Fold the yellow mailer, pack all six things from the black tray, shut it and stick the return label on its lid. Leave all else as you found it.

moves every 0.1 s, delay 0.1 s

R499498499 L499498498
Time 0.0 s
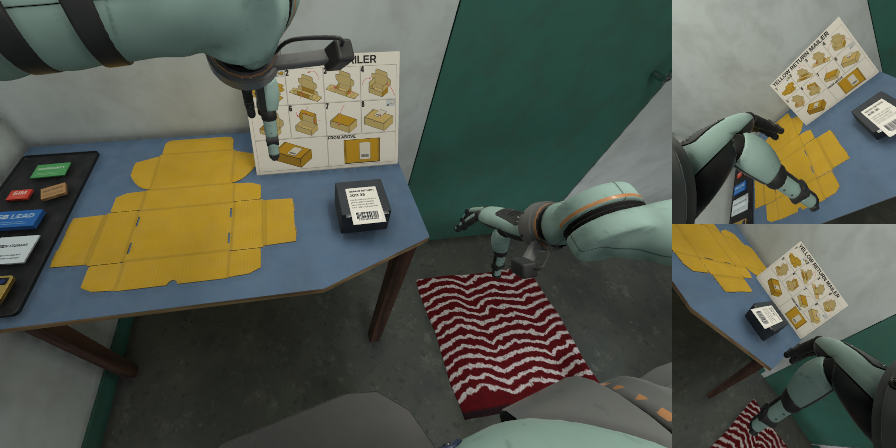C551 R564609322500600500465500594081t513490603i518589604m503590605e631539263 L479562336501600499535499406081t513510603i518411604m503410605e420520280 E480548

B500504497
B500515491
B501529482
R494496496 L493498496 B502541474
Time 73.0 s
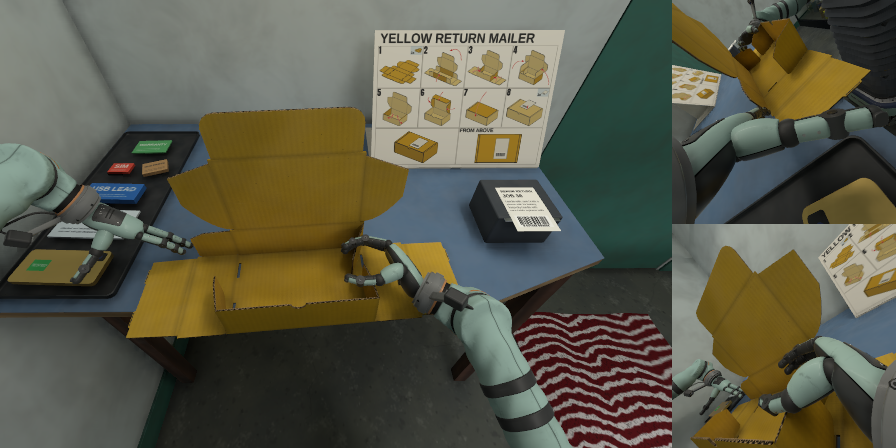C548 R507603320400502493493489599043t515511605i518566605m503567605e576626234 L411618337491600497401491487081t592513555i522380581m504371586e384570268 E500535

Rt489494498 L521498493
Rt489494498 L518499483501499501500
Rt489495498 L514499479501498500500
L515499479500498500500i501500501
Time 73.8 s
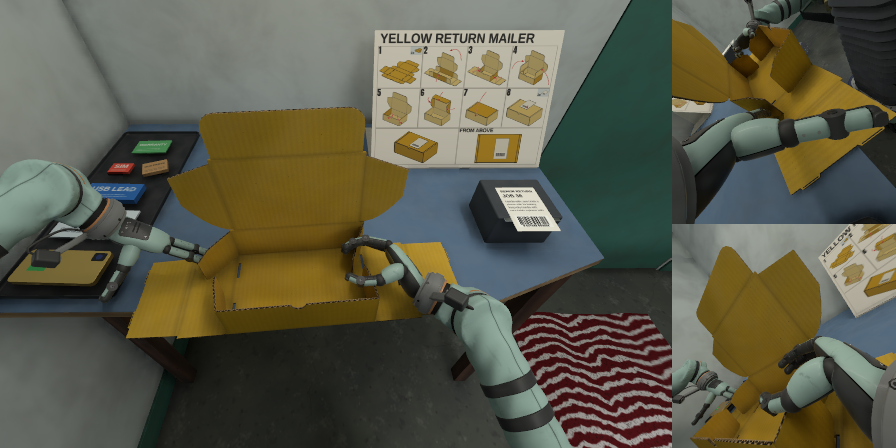C548 R507603320400501493493489599040t517514603i518566605m504567605e576626234 L426617324489599498402489483081t592513555i522383585m504371586e378568258 E500535

L517497484i503495494
L510498492i499497497m502499498
R501509499 Li497498498m505496495
Li496495493m508493491
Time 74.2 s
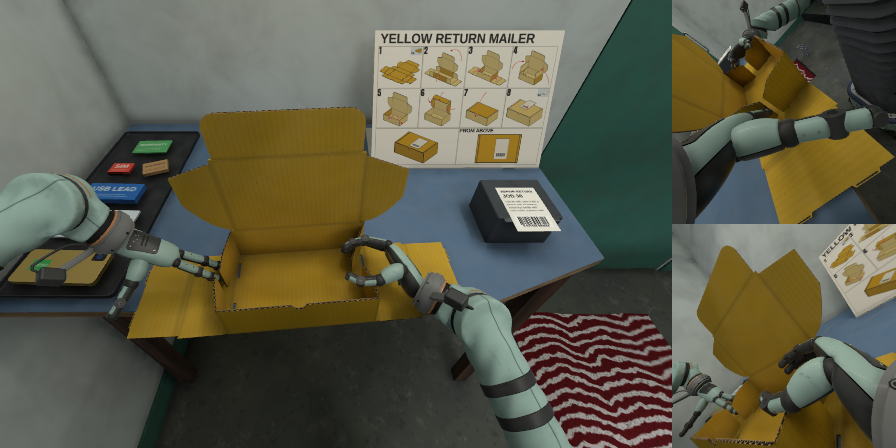C548 R507603320400502493493489599040t517514603i518566605m504567605e577626234 L431616319490599498402489482081t592513555i525380583m501374589e377568256 E500535

Rm497500499 Li495494492m510491488
Li495494492m512490486
Li500497496m511490485
Li502502503m506492488
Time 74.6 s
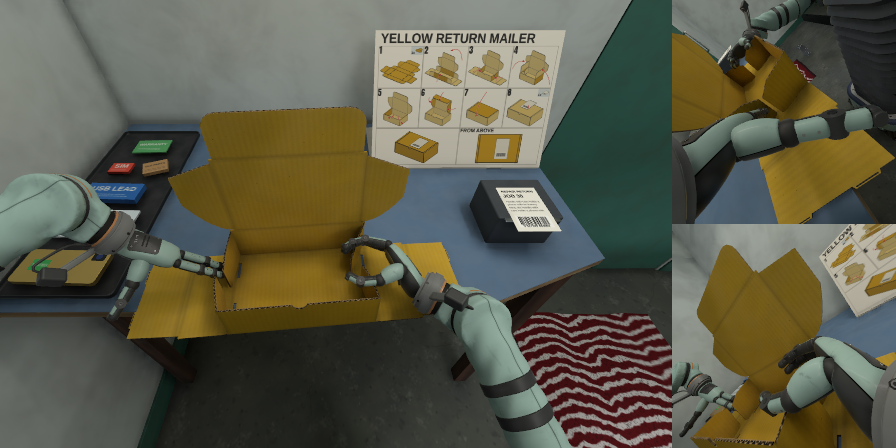C548 R507603320400501493493489599040t517514603i518566605m504567605e577626234 L431616319489599497402489483081t592513555i520375576m509369582e377568256 E500535

Li502504505m499496494
Li501504505m493499498
Rm496500501 L506498501m487503502
L519498502500497500500m484506505
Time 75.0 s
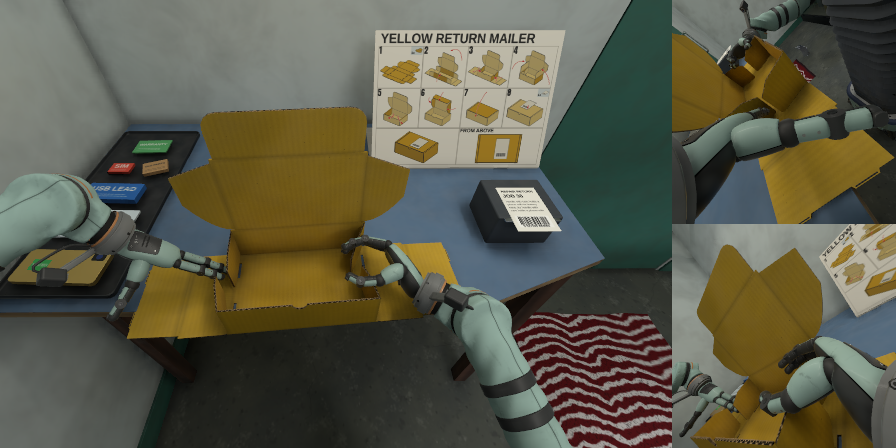C548 R507603320400501493493489599040t517514603i518566605m504567605e577626234 L432616319489599498402489483081t592513555i522379581m507369582e377568257 E500535

Rt490494499 L532499503500493500500m485507506
L536500506500491500500m493501501
Rm496497500 L532499508500490500500i502500500m504498500
L523499508500492500500i503500500m516492495
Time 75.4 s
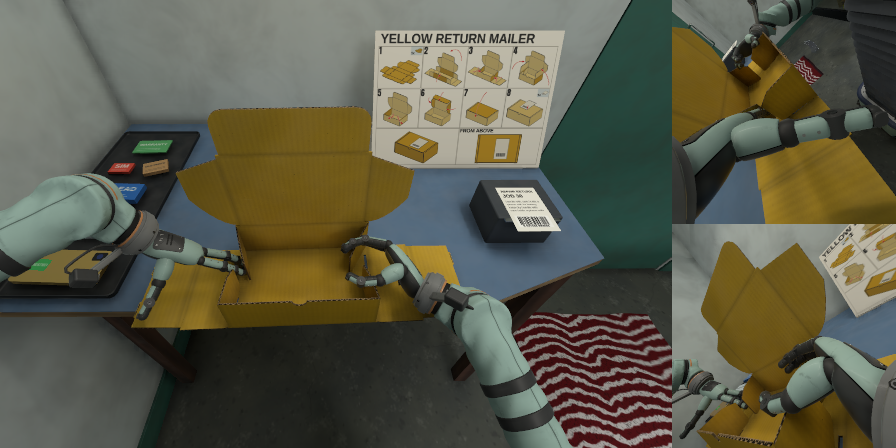C548 R507603320400501493493489599042t517513603i518566605m504569606e577626234 L444616320490599496405489472081t592513555i522379581m492381593e381571262 E500535

L510499506i501500500m517488489
Rm497497499 L490499497501504500500m517487482
Rm497496499 L473499490501509500500i499500500m514491485
L466499491500509500500i499500500m506495490
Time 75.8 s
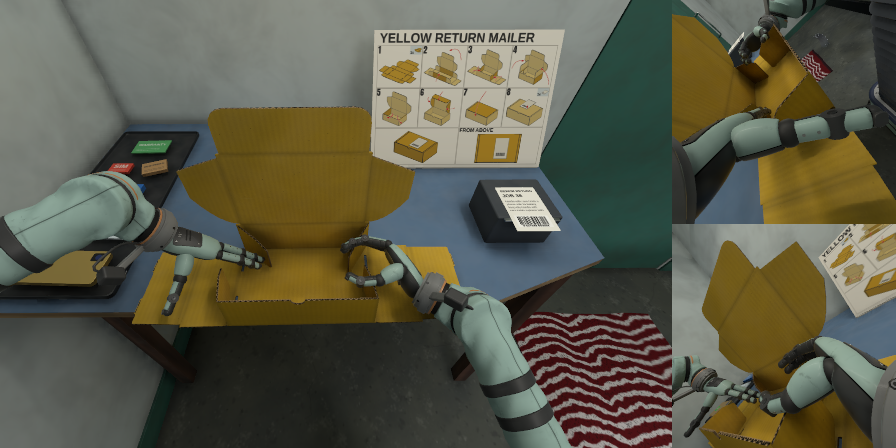C548 R506603320400501493493488599041t517513603i518566605m504567605e576626234 L443616320490599497405490472081t592513555i523379581m513367580e379569260 E500535

L464499493499507500500m494497496
L463497490500503498500m489503506
Rt489494499m499501500 L461494485501500496500m490505508
Rt489495499m502502500 L459492478501498494500m494505507
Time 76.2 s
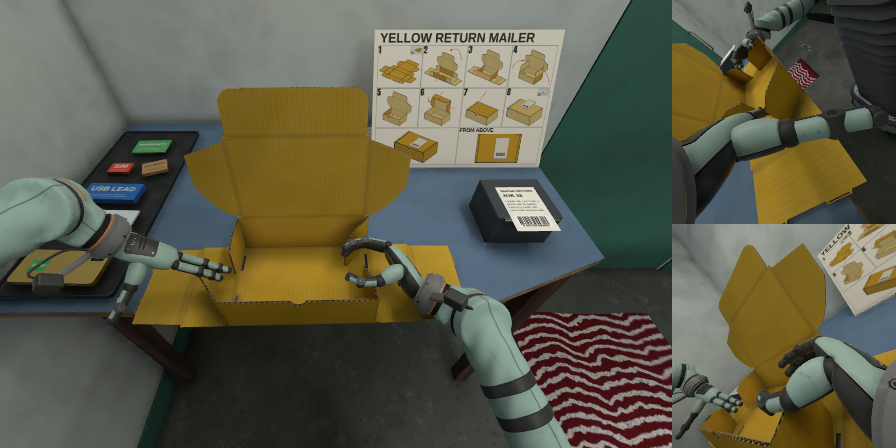C548 R507604320400501493493490599040t521513603i518566605m501564605e577626233 L427615315493600498402492479081t592513555i522379581m508367580e372564248 E500535

L462491476501497494500
Rt489495499 L479494485500498496500
L495498496m499498497
Rm501501501
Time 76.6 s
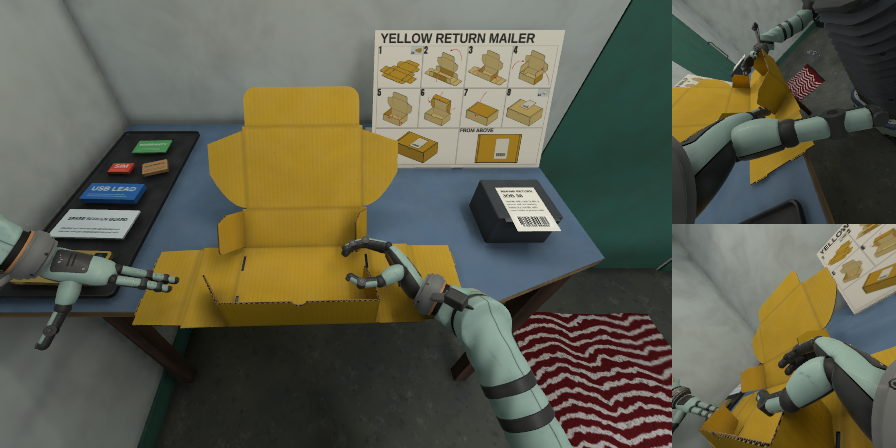C547 R507604320400501493493491599041t521512602i518566605m503566605e577626234 L415613308500600500403500476081t592513555i522379581m504372588e369557238 E500535

Rt489496500
hold
hold
L501498499
